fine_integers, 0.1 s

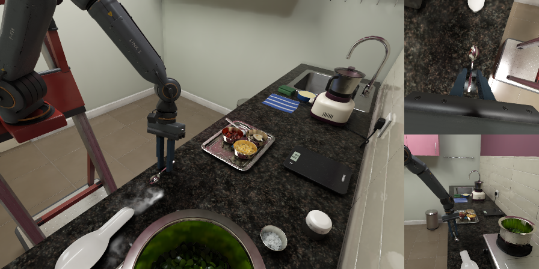R 518 216 18, 18 -27 -95, -98 -16 -14, 28. Camera 933 -148 565, -47 65 -59, 78 62 6
51771,21570,1808,22832,-19777,4815,2826

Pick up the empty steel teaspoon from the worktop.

51784,21583,1506,22832,-19778,4819,25
